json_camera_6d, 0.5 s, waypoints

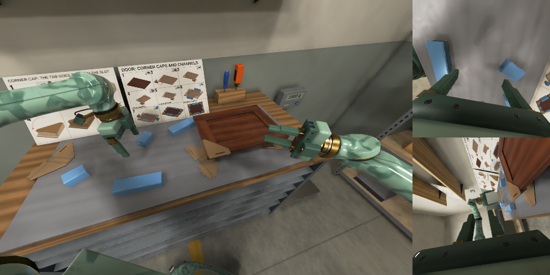R 186 -11 399, -95 -22 22, 0 71 70, 30. L -281 18 509, 7 68 73, -4 -72 69, 98. Base. Head 12 45. Camera 494, 0 -71 -71
{"right": {"position": [0.186, -0.011, 0.399], "rotation": [0.310, -0.667, 0.677, -0.002, 0.712, 0.703], "gripper": 0.030}, "left": {"position": [-0.281, 0.018, 0.509], "rotation": [-0.997, 0.079, 0.027, -0.039, -0.725, 0.688], "gripper": 0.098}, "base": [0.000, 0.000, 0.000], "head": [0.209, 0.787]}

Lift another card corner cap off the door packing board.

{"right": {"position": [0.186, -0.011, 0.400], "rotation": [0.310, -0.667, 0.677, -0.002, 0.712, 0.703], "gripper": 0.030}, "left": {"position": [-0.427, 0.019, 0.506], "rotation": [-0.799, 0.453, -0.396, -0.601, -0.563, 0.568], "gripper": 0.098}, "base": [0.000, 0.000, -0.001], "head": [0.192, 0.789]}
